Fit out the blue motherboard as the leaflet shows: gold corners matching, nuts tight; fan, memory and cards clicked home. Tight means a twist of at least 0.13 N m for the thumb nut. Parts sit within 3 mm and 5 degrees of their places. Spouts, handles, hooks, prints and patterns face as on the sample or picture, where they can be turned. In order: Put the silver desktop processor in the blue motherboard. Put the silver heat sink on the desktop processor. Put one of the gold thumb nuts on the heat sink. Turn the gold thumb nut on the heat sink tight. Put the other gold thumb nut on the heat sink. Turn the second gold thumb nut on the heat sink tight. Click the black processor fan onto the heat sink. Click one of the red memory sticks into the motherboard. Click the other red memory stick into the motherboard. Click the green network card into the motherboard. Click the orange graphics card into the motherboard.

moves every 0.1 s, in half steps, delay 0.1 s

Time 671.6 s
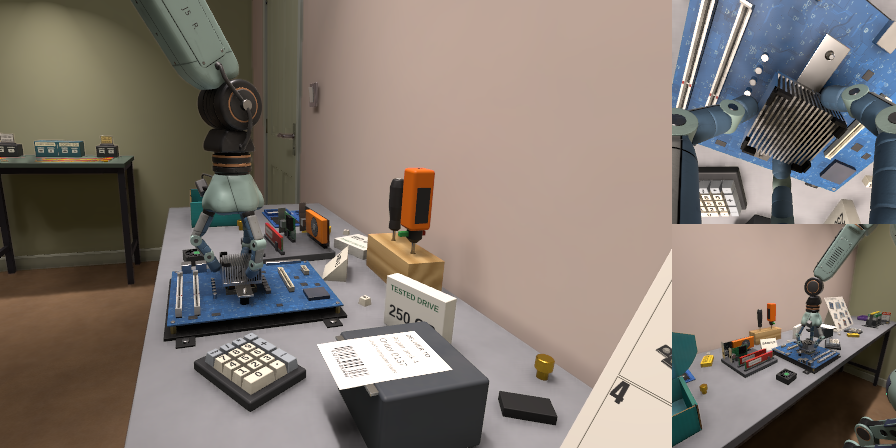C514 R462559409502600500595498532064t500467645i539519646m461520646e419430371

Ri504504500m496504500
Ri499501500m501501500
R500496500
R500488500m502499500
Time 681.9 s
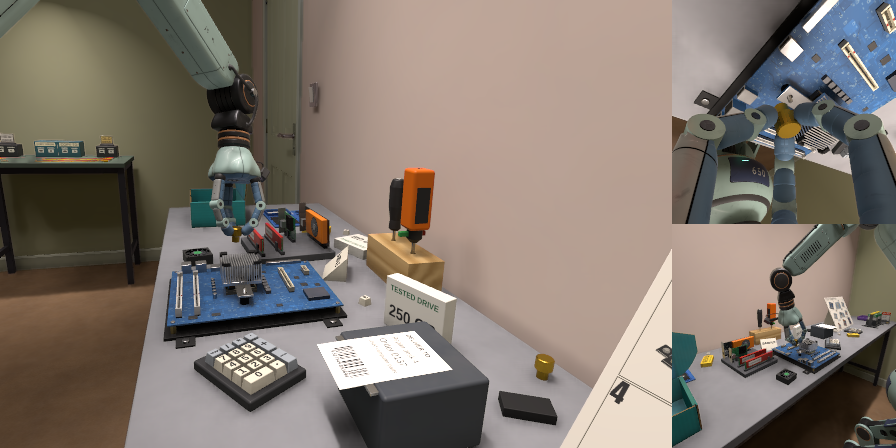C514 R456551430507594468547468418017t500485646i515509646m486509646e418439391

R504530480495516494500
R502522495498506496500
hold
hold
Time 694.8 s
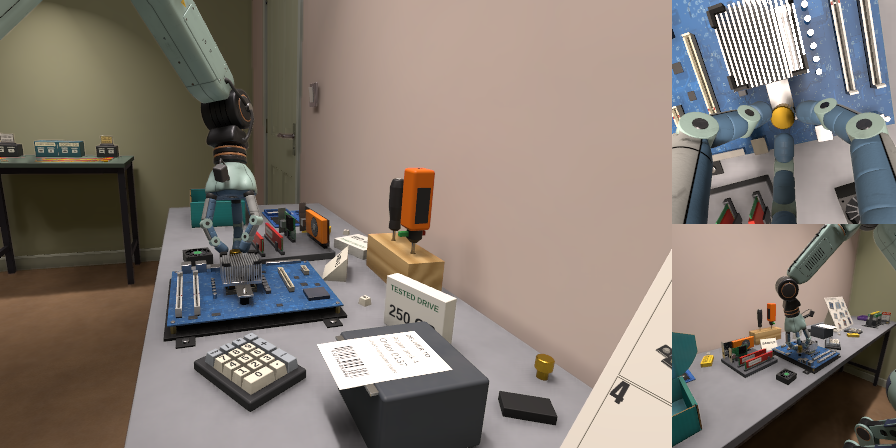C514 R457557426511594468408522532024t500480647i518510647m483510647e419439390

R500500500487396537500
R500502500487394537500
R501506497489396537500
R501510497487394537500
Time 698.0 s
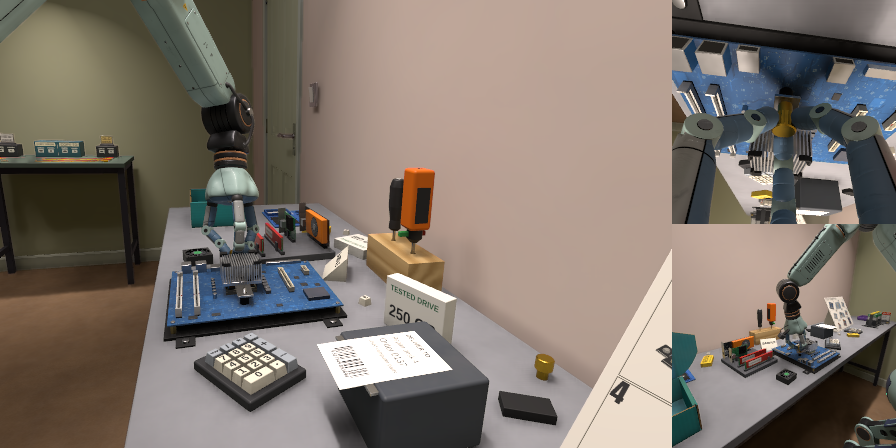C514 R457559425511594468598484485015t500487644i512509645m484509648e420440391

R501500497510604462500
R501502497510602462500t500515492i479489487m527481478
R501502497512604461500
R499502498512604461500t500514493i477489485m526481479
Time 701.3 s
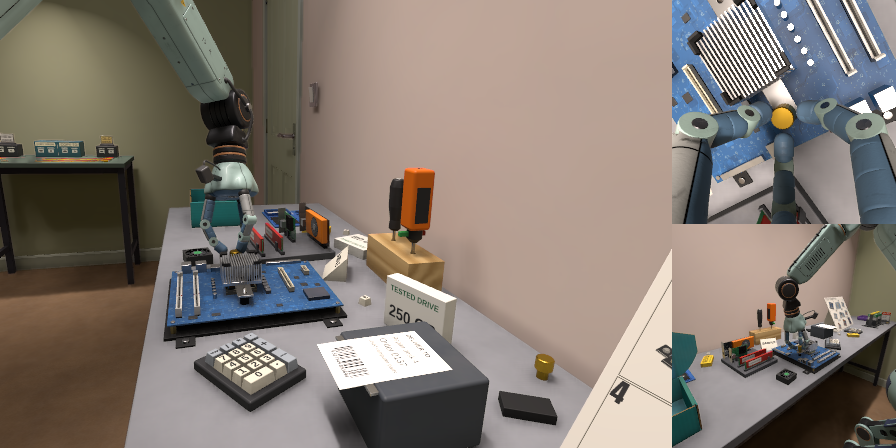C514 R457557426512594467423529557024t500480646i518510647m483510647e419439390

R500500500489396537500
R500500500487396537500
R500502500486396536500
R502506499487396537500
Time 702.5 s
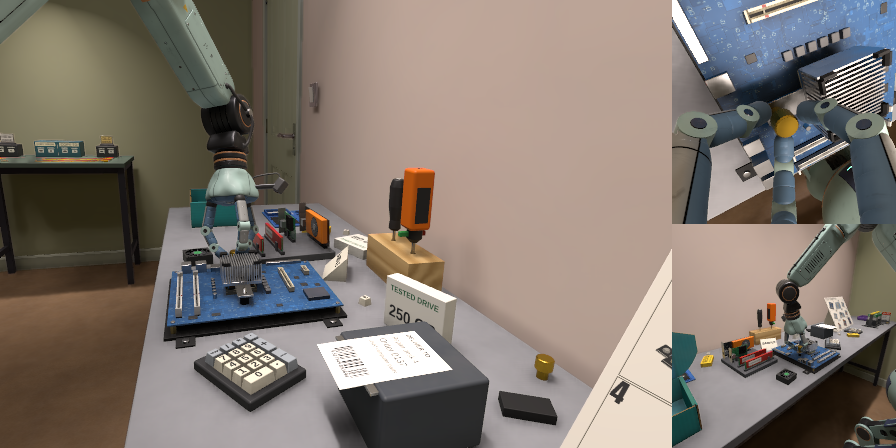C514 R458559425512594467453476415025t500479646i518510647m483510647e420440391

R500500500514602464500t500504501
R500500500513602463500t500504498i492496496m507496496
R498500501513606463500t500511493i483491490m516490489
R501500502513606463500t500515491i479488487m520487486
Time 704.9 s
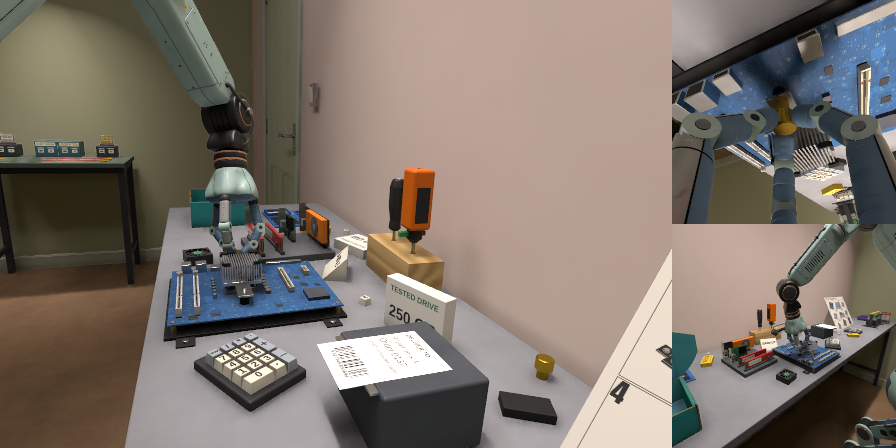C514 R457559425511594468575471440014t500487643i513508646m485509647e420440391

R500502500513604463500t500513494i476489485
R500502500511600463500
R502502499506562477500i473492484m522480481
hold
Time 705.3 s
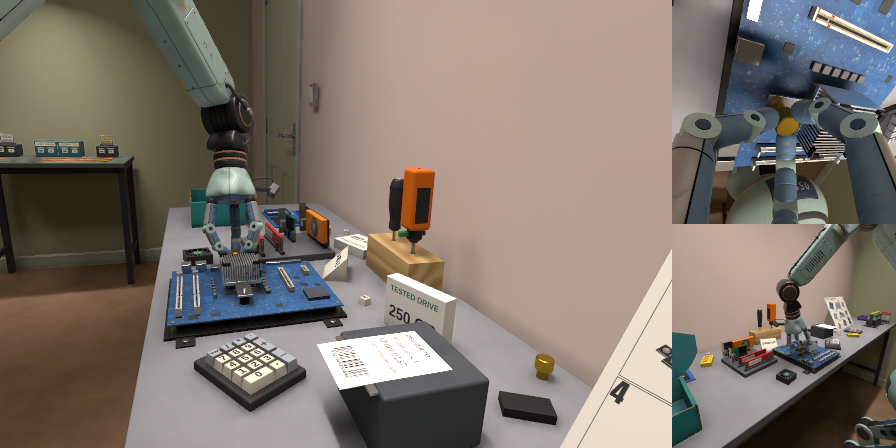C514 R457559425511594468504468405014t500487643i516506647m488509645e420440391

Ri472493483m521480483
hold
Rt500510496i478494488m517486488
R500498500t500503499i492498497m506494497
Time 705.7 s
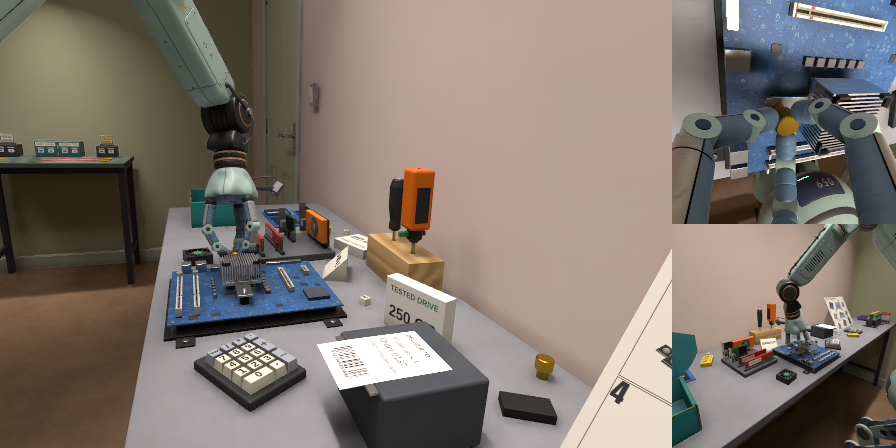C514 R457559425511594468494469405014t500487643i516506647m488509645e420440391

R501494502498494501500t500499500i501500500m499500500
R499490503494458514500
R500486504489418528500m501500499
R499490503486398536500
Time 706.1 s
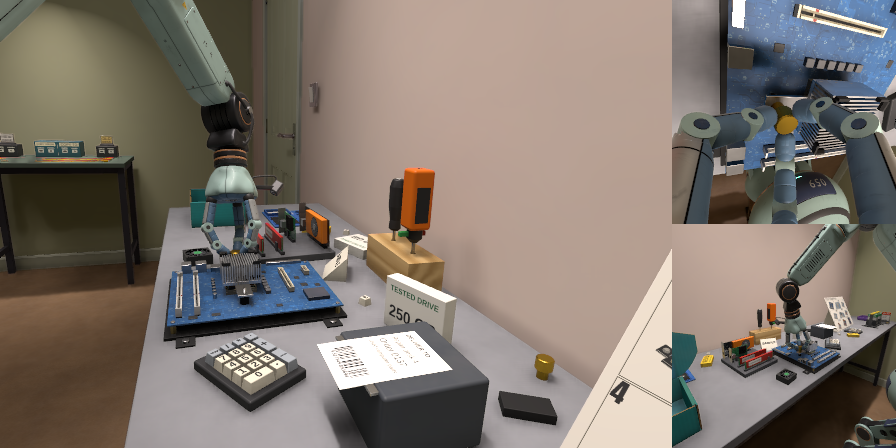C514 R457558425511594468507467406018t500485644i517507647m485510646e420440391

R498498501487394537500i502502500m500501500
R500500500487394537500t500498502i502503500m498500501
R500500500487396537500t500496503i501503500m497500501
R501500502487394537500t500496503m497500501
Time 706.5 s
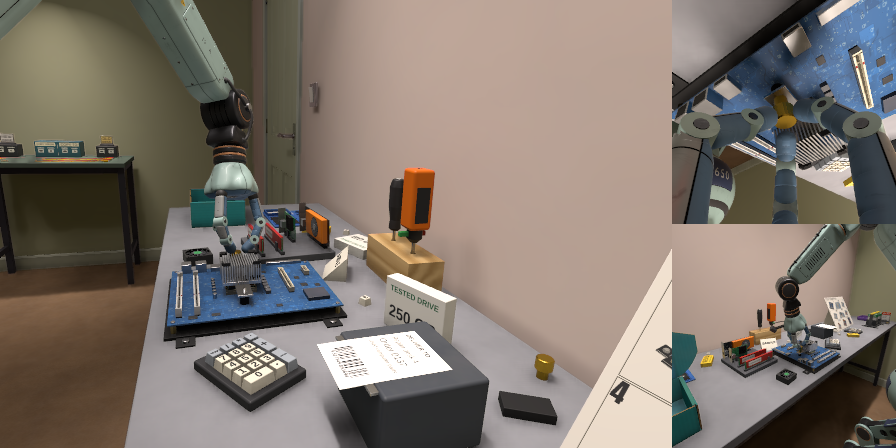C514 R457557426512594468577471443019t500485644i518508647m486510646e419439390

R501500502487394537500t500497502i499501500
R500500500487396537500
R500500500487394537500t500499500m499500500
R500500500487396537500t500499500
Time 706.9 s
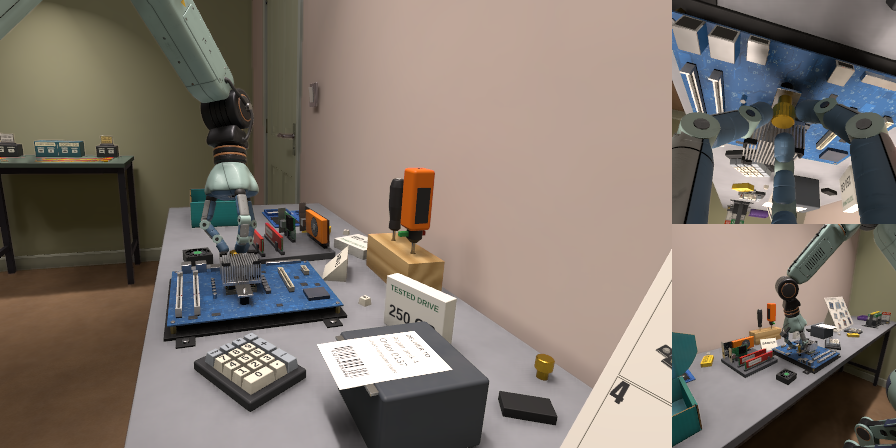C514 R457557426512594468598494519023t500481647i518510647m483510646e419439390

R500500500486398536500
R500500500487396537500
R500500500487394537500
R500500500487394537500
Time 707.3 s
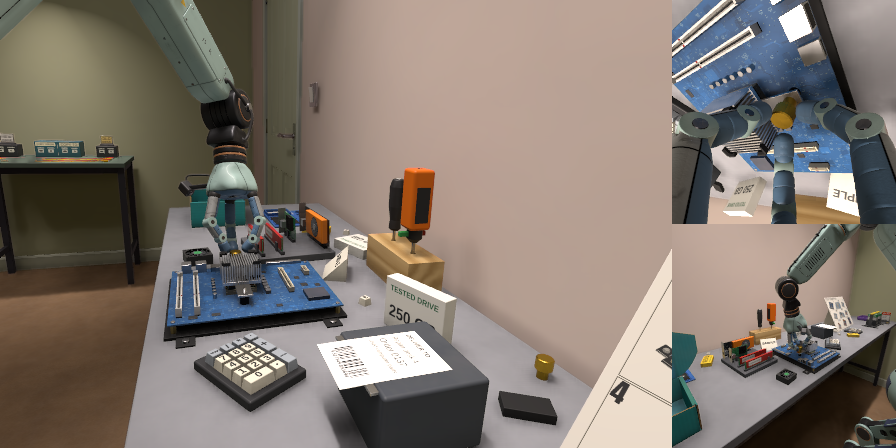C514 R457557426511594468555521581024t500480647i518510647m483510646e419439390

R500500500486396536500
R500500500487396537500
R500500500487396537500
R500500500487394537500
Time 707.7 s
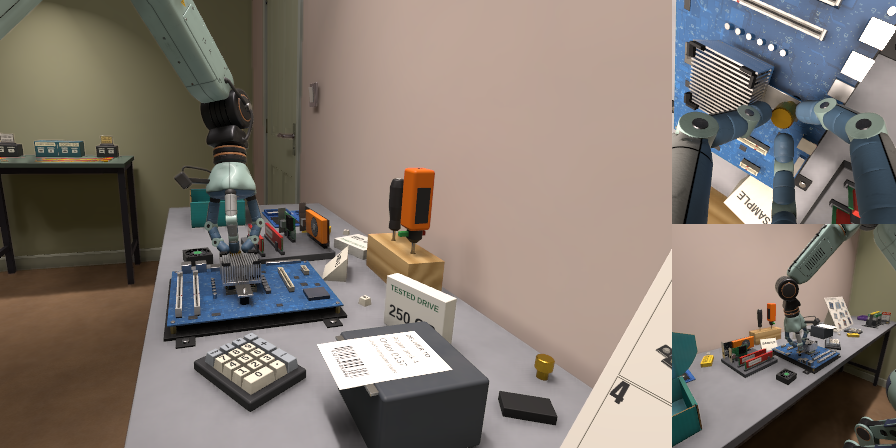C514 R457557426511594468475534591024t500480647i518510647m483510646e419439390

R500500500487394537500
R500500500487394537500
R500500500486396536500
R500500500486394536500
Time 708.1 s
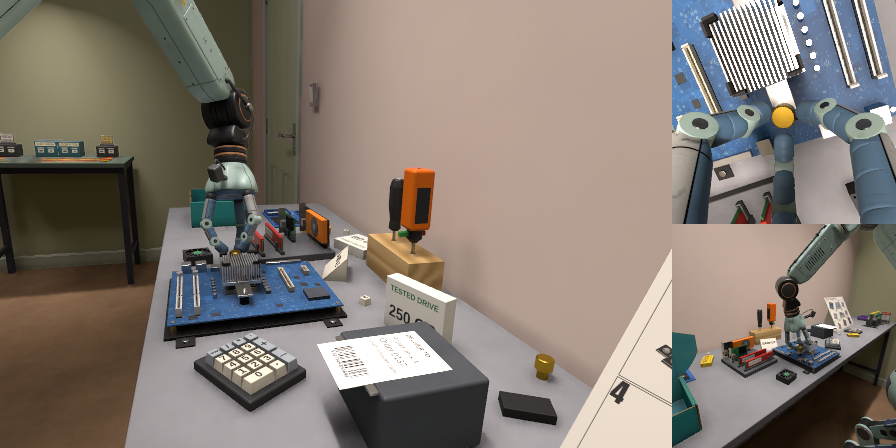C514 R457557426511594468412525541024t500480647i518510647m483510646e419439390

R500500500487396537500
R499502498487396537500
R501506497487394537500
R501510497487394537500
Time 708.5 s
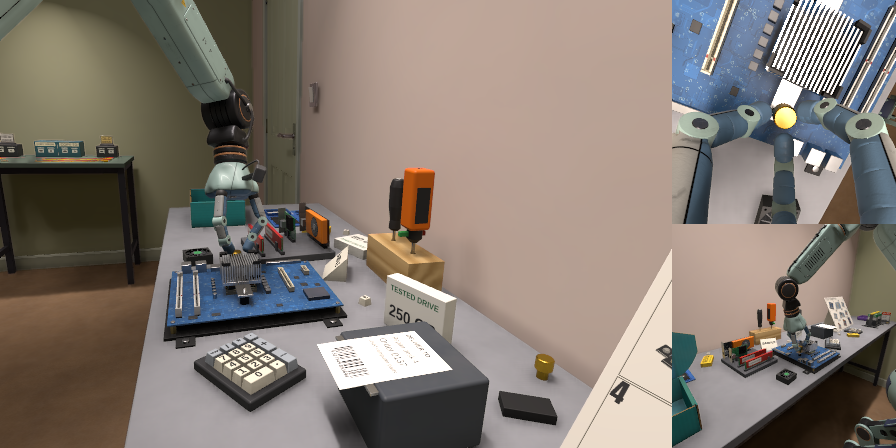C514 R457557426512594467407499464024t500480647i518510647m483510646e419439390

R502512495488402535500
R503510496493438521500
R501504497497478508500
hold
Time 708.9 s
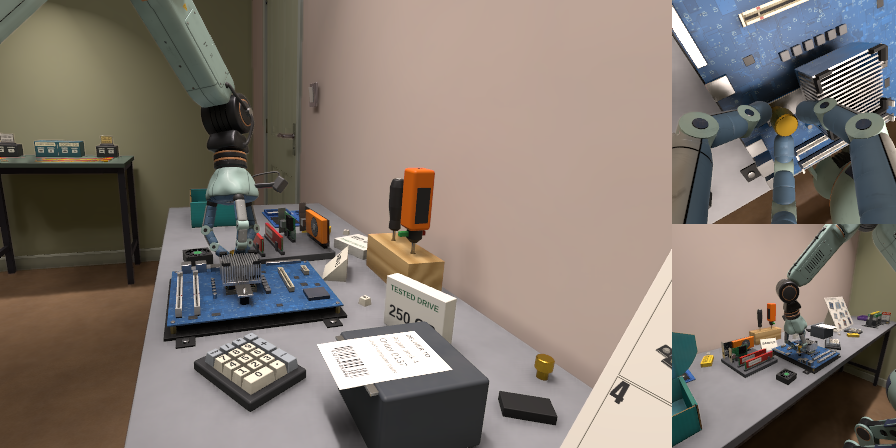C514 R458559425512594467448478418024t500480647i518510647m483510646e420440391

R500500500500500500500
R500500500501506497500t500505500i496498500m504498500
R500500500506544484500t500506498i492496497m506496498
R500500500510584471500t500504500i496498500m503498500
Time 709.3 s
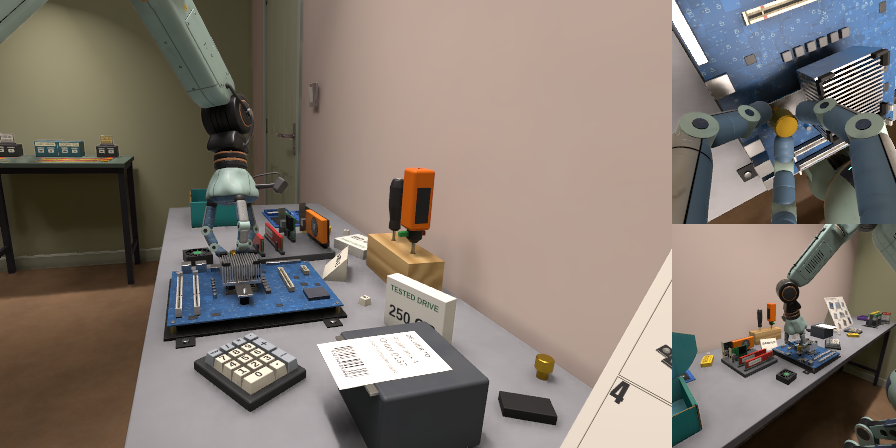C514 R458559425512594467450477416022t500481647i517509647m483510646e420440391

R500500500512600465500t500505497i491496495m507496496
R498500501514602464500t500511495i484493491m514491492
R498500501513604463500t500513493i480491488m517488489
R501498502513606463500t500514493i479493489m515486490
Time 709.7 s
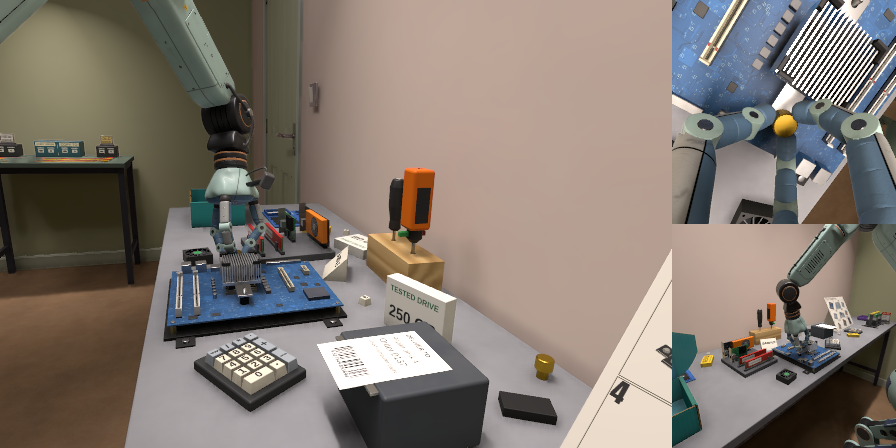C514 R458559425511594468406500467017t500484646i516506646m487510646e420440391

R501498502513606463500t500515492i478494488m515485489
R500498500513606463500i476495487m514484489
R500498500513606463500i477496488m513483490
R500498500513606463500t500516491i476497488m512482489
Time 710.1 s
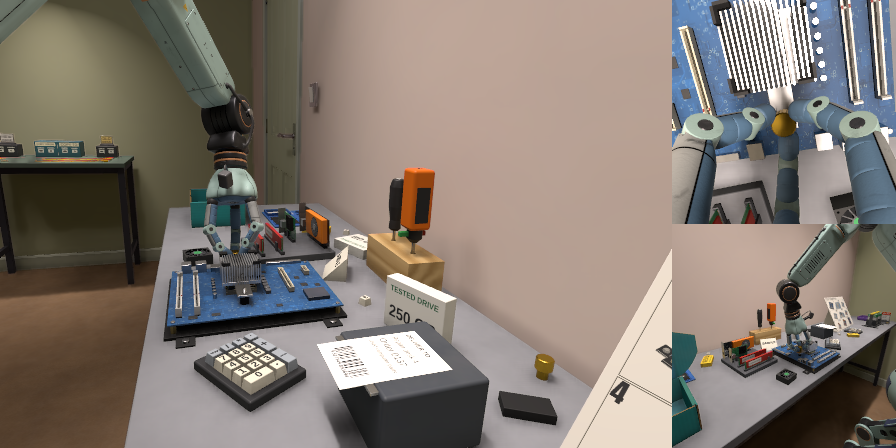C514 R458559425511594468409523535016t500484646i516504646m489511645e420440391

R499498503513606463500t500517491i475498488m512480489
R501500502511600463500i476500489m511477489
R502500504509574473500i477503490m509475489
R502500504505548482500i478506490m508474489
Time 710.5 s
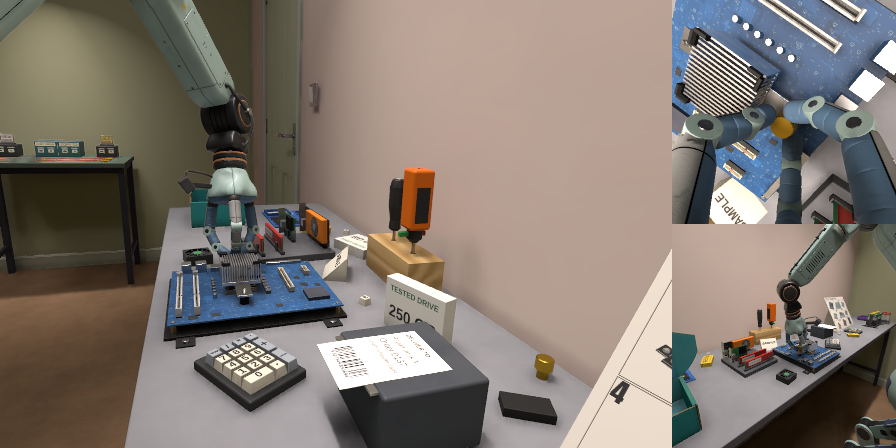C514 R457559425512594468478534591015t500484646i514500644m491514644e420440391

R504498503505538487500t501515492i480509492m506473490
R504498503505536487500t501514492i481511493m506474490
R505498502505536487500t501515492i482510494
R507498501505536487500t501515492i483510495m505475491
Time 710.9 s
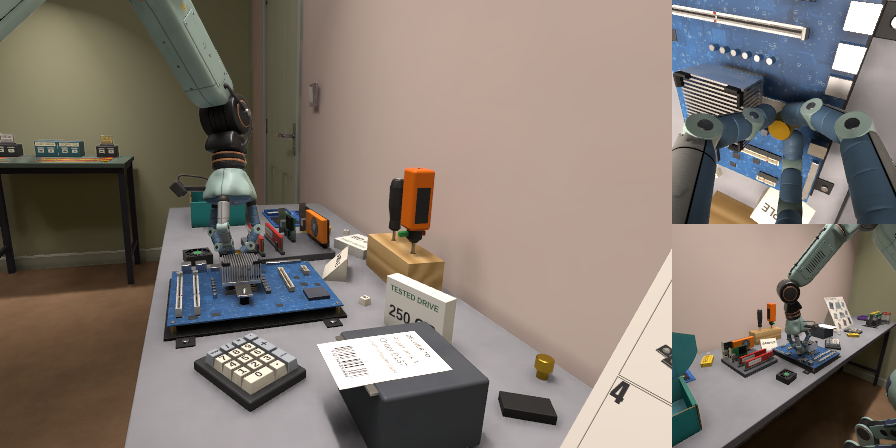C514 R457559425511594468511531594014t500484646i512500643m491514644e420440391

R508496498503534488500t501516491m505474490
R507496496503536488500t501517491i488499494m505474490
R505496497505536487500t501517491i492493495
R505496497505534487500
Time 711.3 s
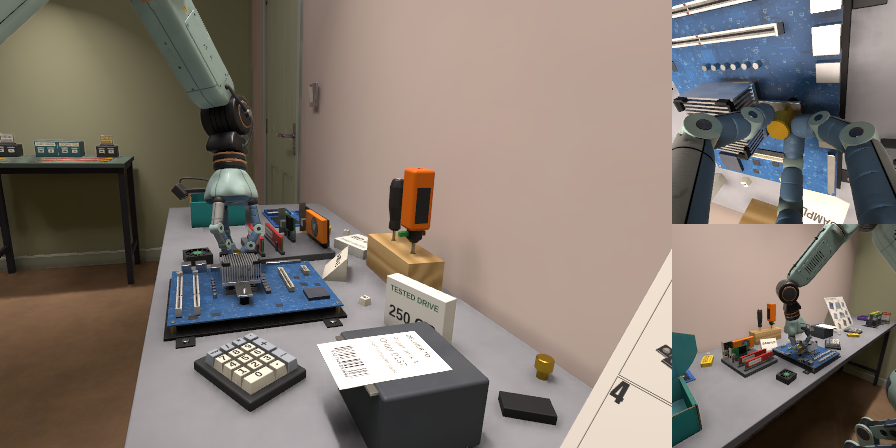C514 R457560425511594468538526589014t500483646i506512644m494514644e420440391

R505496496503534488500t501517491i492494495m502475491
R505496496502536486500i492494496m501476492
R499500498499494503500
hold
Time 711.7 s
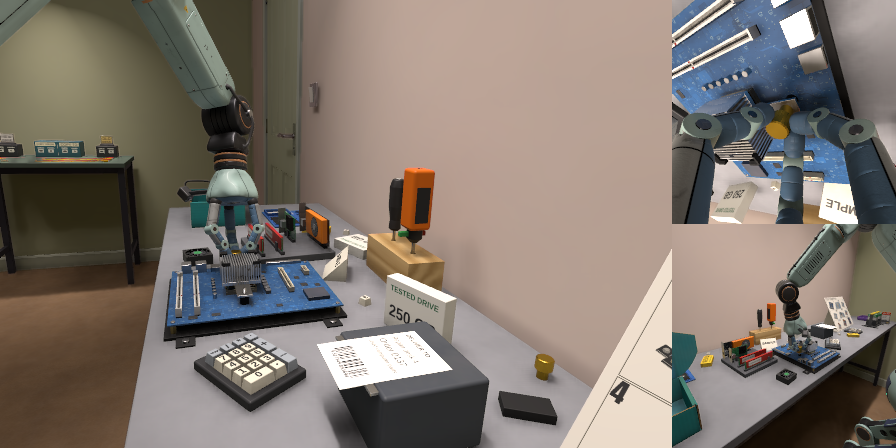C514 R457560426511594468562519576013t500482646i508509644m495513644e420440391

Rt501517491i494495497
R503498496
Rt501517491i496494497
R502498495499502498500
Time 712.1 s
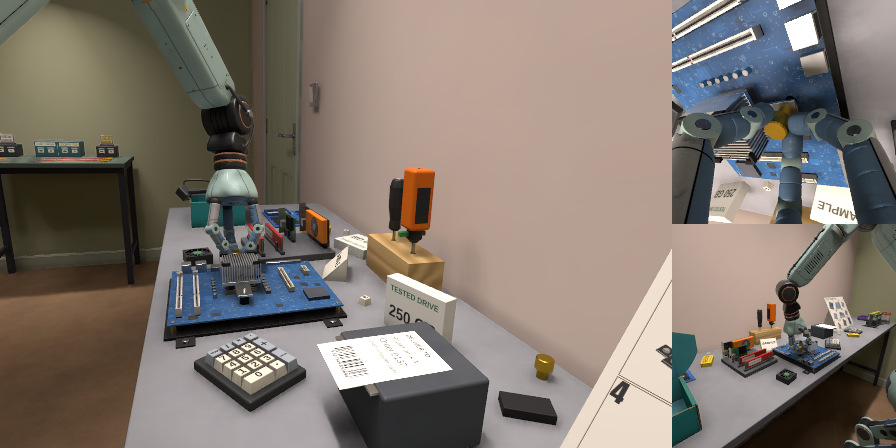C514 R457560426511594469554521582012t500482646i506509644m493512644e420440391

R502498495501518493500t501517491i498494498m501478493
R503498496504532489500
R502498495503524492500
R502498495500510496500
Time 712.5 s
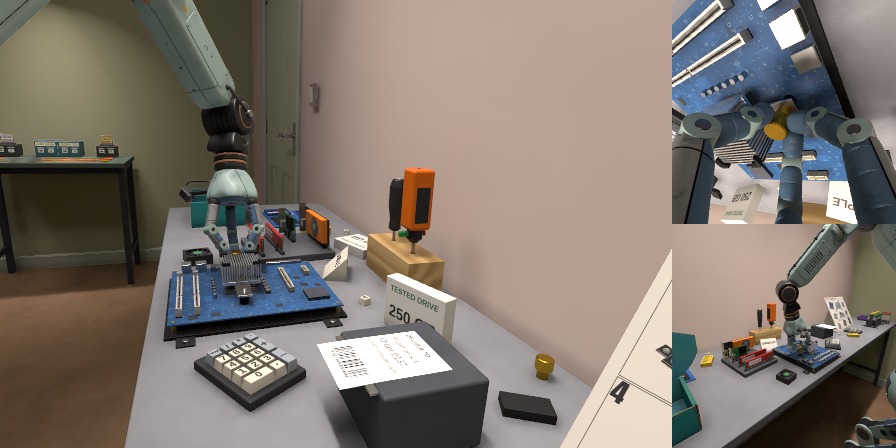C514 R457560426511594469566517573012t500482646i508507644m495512644e420440391

Rt501517491i498495498m499479494
hold
R500498496499504498500
R500498496503526492500t501518491i497494498m499478494
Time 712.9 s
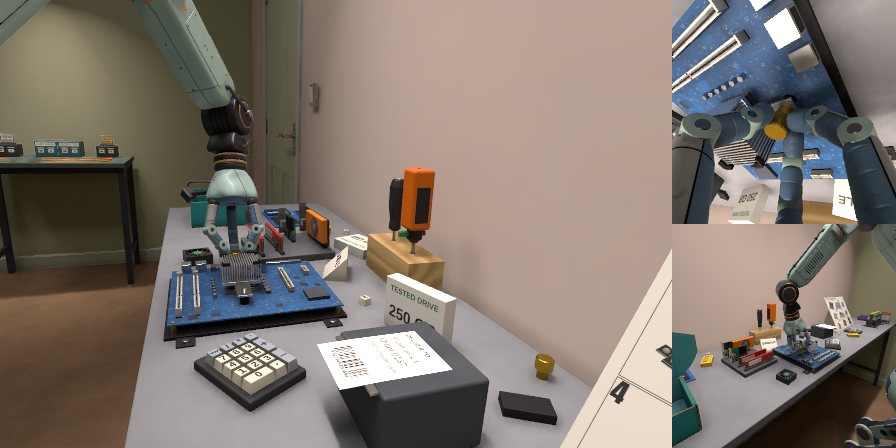C514 R457560426511594469568516572012t500482646i508506644m495513644e420440391

R500498496506548484500
R502498495506560479500t501519489m499478493
R501496493506562479500t501517491m498478494
R501496493507564479500t501516492i498498499m497479495
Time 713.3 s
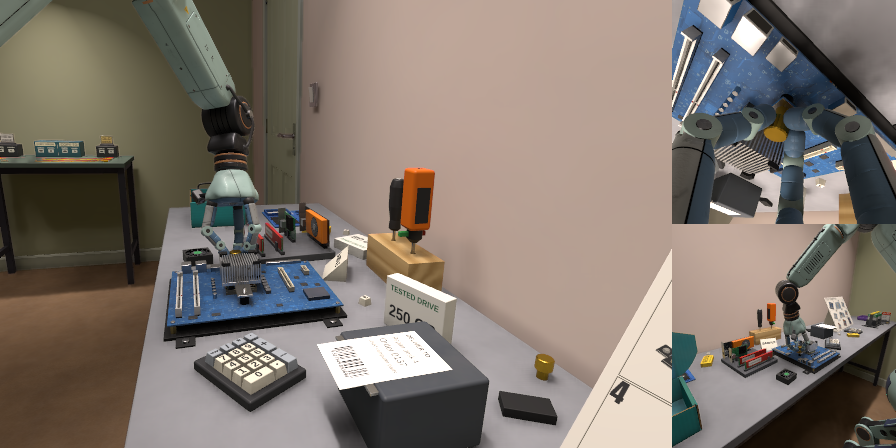C514 R457560427511594469590504544009t500484645i509503643m497513643e420441391

R500496491507562479500t501516491i497499499
R498496492505562478500t501515492
R498498492505564478500t501513493i497501499m493481497
R498498492506562479500t501512494i497502499m492482498
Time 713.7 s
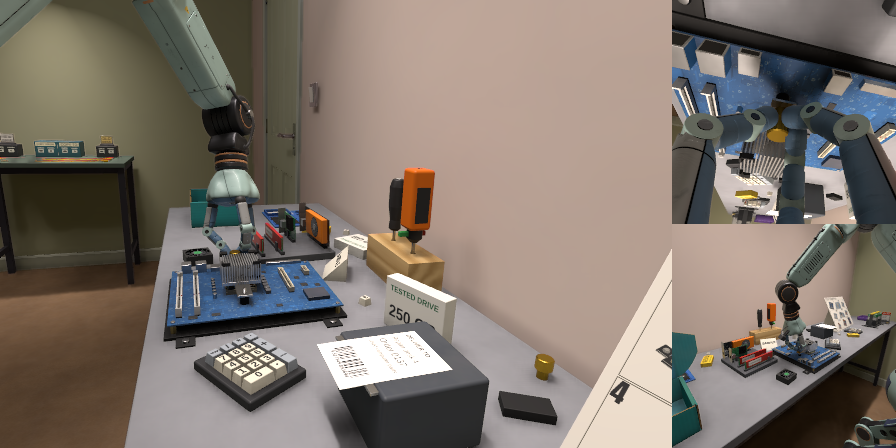C514 R458560427511594469599488499007t500486644i509501644m501511641e420441391

R497498488506562479500t501510495i491499495m490483500
R495498489506562479500t500507497m497490499
R493498490507562479500
R493500490507562479500t500508497
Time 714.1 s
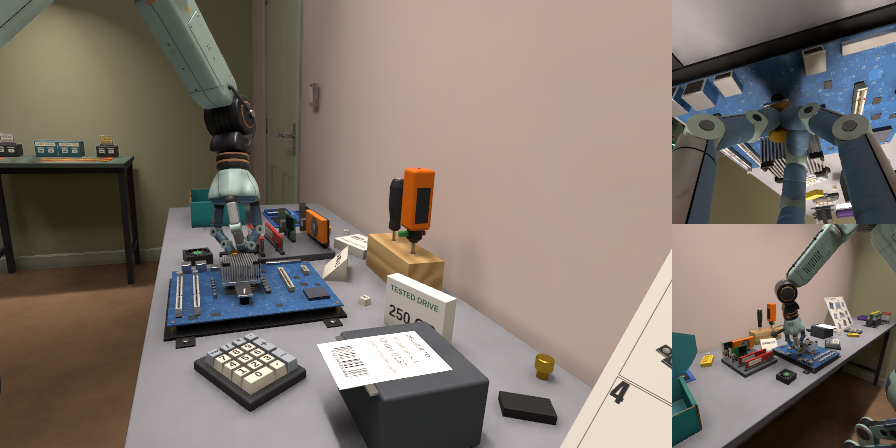C514 R458560427511594469585475454005t500488644i508500642m504511638e420441392

R493500490506562479500t500507498m492489502
R493498490506562479500i493501498m490490504
R491498491506564479500t500504499i494503499m487491505
R491498491506564479500t500502500i496504501m487493506
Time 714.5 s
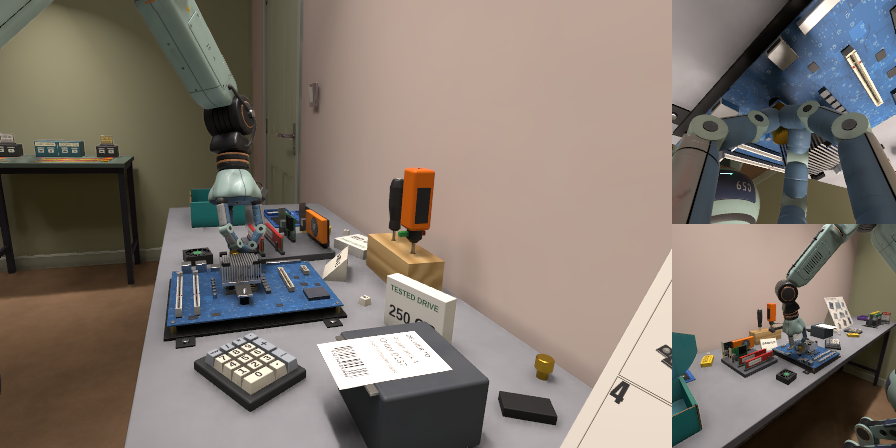C514 R459560427512594469551468420005t500489644i509498642m507510637e420440391

R488498490506564479500t500501500i497506501m485495506
R487498491506564479500t500501500i497507502m484496507
R487498491505558482500t500499500i499509502m481497508
R485498492503538488500t500496501i505507504m479505510
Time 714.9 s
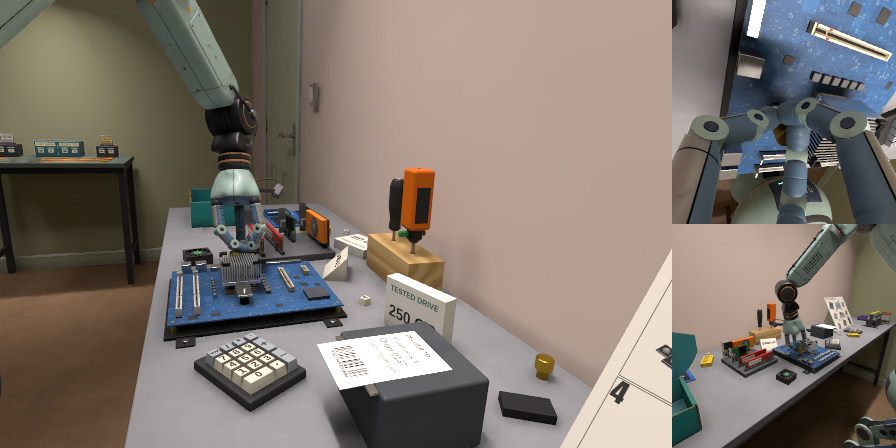C514 R459560427511594469506468405007t500488645i511496643m509508637e421441391

Ri505508504m474506512
Rt500498501m469508513
Rm464509514
Rm460511515
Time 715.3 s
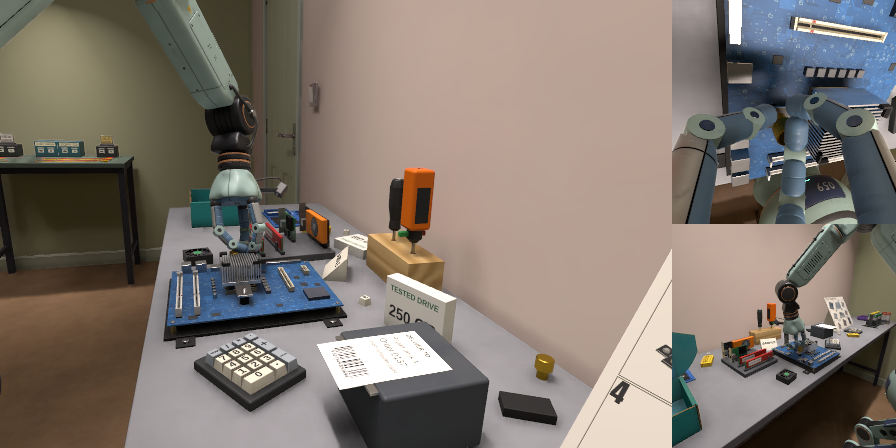C514 R459560426512594469494469405013t500484646i518501647m509506636e421441391

R496498500500500500500m455512515
Ri498502500m451513515
Ri496505500m449513514
Rm447514513
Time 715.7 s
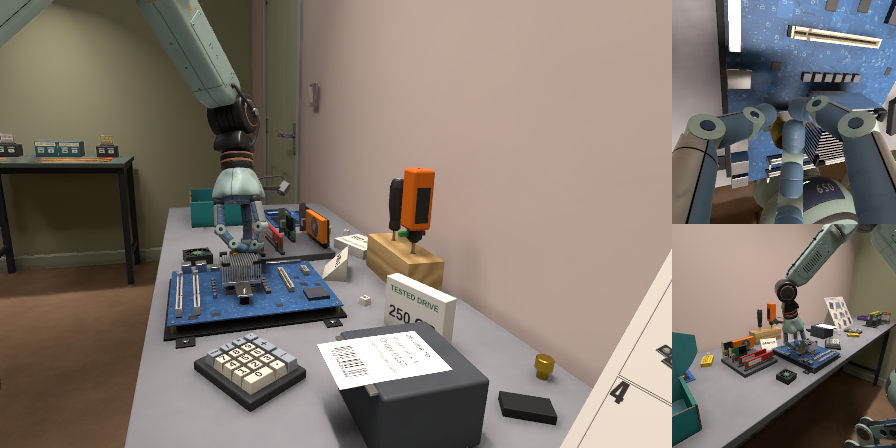C514 R461559427512594469493470405011t500484647i517504647m503507639e421441391

Rm444514512
Rt500495500i503504500m439516510
R482502495m438515509
R479498494m438514509
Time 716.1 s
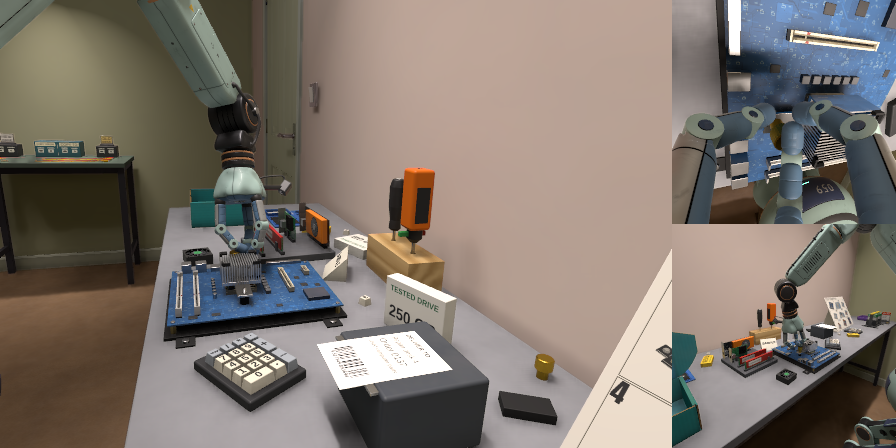C514 R461559427513594470494470405013t500482647i516509647m501508640e421441391

R477490494m438512509
R477482494m437511508
R474478497m436511507
R472480498m437512507
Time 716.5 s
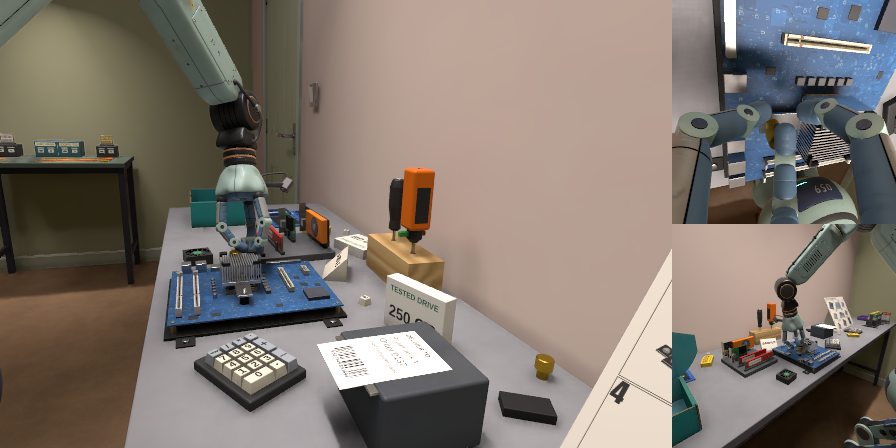C514 R462557427513594470493470405016t500479647i518510647m493502642e421440390

Rm447511503
R502502499m512499500
Rm537495499
Rm538496498
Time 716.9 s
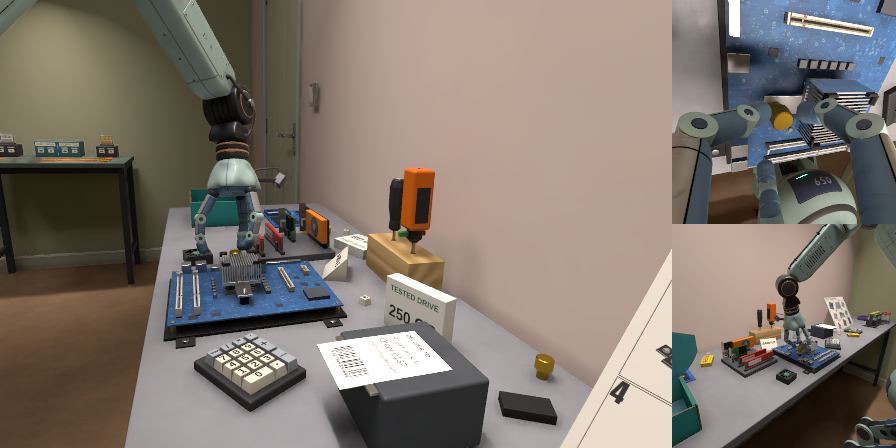C514 R459555426512594469494469405046t500479647i518510647m449511650e419439389

Rm523498497
Rm512501498
R500500500497474508500
R500500500492440520500
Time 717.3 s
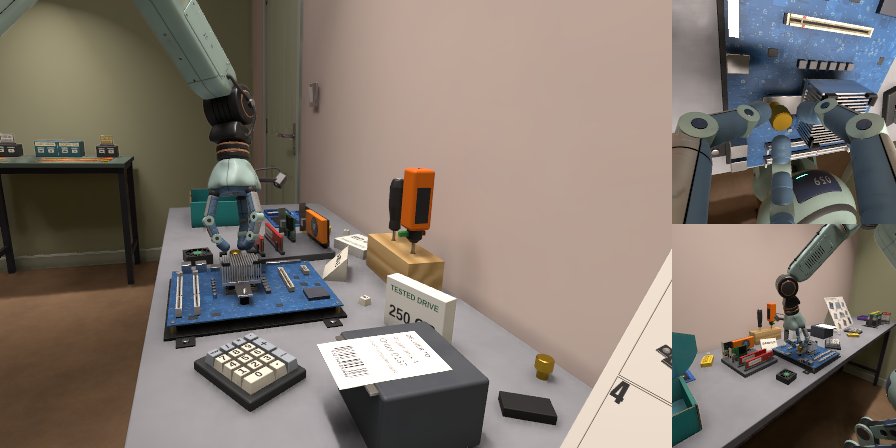C514 R459555426512594469496469405026t500479647i518510647m480510647e419439389

R500500500491420527500
R498500501490414529500
R497500499490414529500
R500500500490416529500
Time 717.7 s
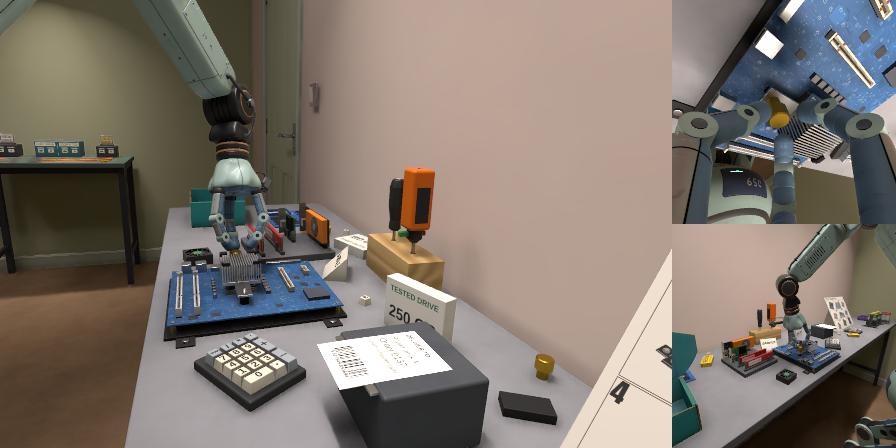C514 R459555426512594469555468423025t500479647i518510647m481510647e419439389

R500500500490414529500
R500500500490414529500
R500500500490414529500
R500502500488412530500
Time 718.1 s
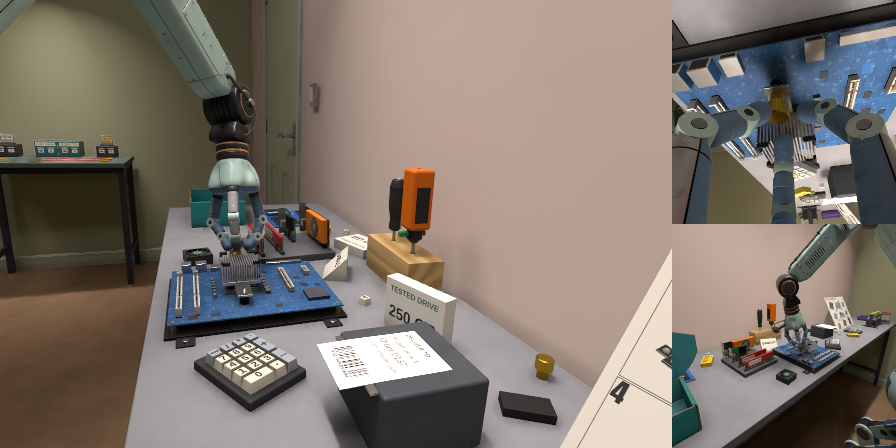C514 R458555426511595470595481475025t500479647i518510647m481510647e419438389

R498502501488414530500
R498500501490414529500
R500500500490416529500
R499500498489416528500
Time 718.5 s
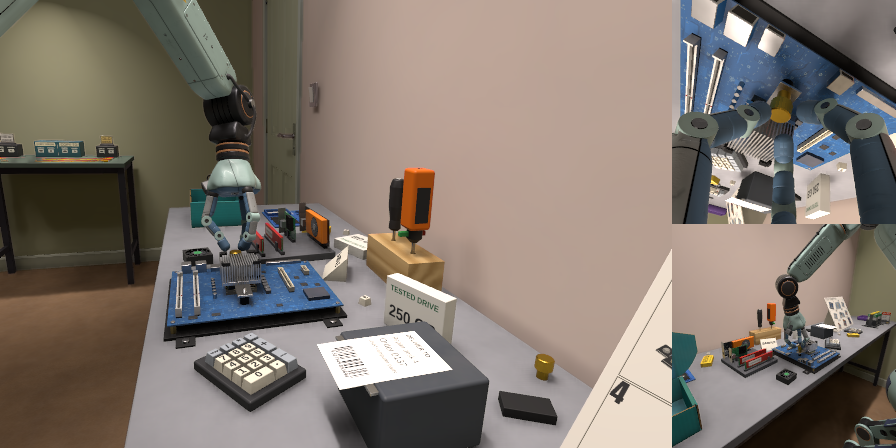C514 R458555426511594469592502539025t500479647i518510647m481510647e419439389

R500500500490414529500
R500500500490412529500
R500500500490414529500
R498500501490416529500
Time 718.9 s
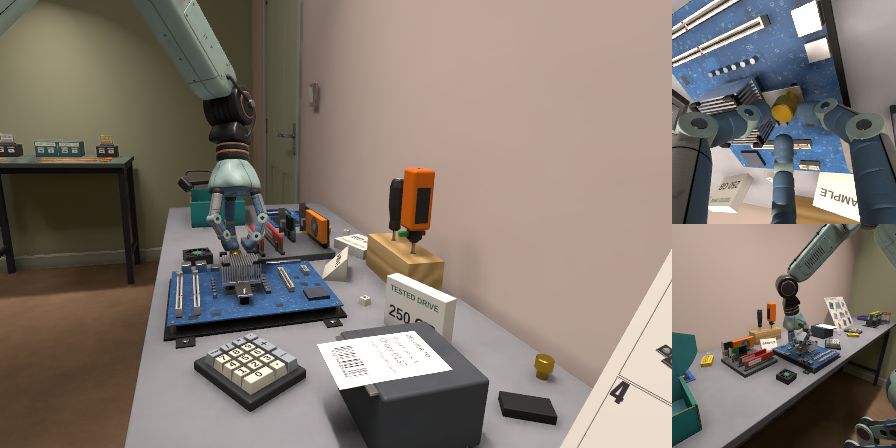C514 R458555426511594469547523585025t500479647i518510647m481510647e419439390

R498500501489414528500
R500500500489412528500
R500500500488412530500
R500500500488414530500
